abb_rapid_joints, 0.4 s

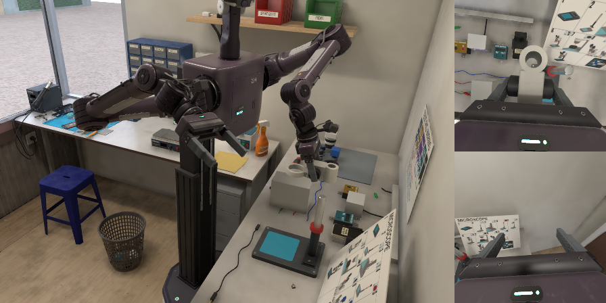R joints 102 129 -62 140 -57 3 -79, 399 -443 527, 90 -6 -42, 2 -98 19, 110. L joints 123 7 -114 113 -70 6 30, 433 10 297, 33 10 -94, 29 -96 0, 80. Torso joints 829. Base. Camera 835 -1000 904, -55 70 -46, 78 63 3
T_ROB_R: MoveAbsJ [102.0,128.7,-62.4,140.4,-57.2,2.7,-79.2], vmax, fine, tool0;
T_ROB_R: g_MoveTo 110.0;
T_ROB_L: MoveAbsJ [123.2,6.6,-113.5,113.3,-70.4,5.7,30.2], vmax, fine, tool0;
T_ROB_L: g_MoveTo 79.9;
Set_torso [829.2];
Set_base [0.0,0.0,0.0];

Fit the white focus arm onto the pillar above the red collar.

T_ROB_R: MoveAbsJ [102.0,128.6,-62.1,140.6,-57.3,2.7,-79.0], vmax, fine, tool0;
T_ROB_L: MoveAbsJ [123.2,1.7,-111.9,108.1,-70.6,7.6,29.2], vmax, fine, tool0;
T_ROB_L: g_MoveTo 69.8;
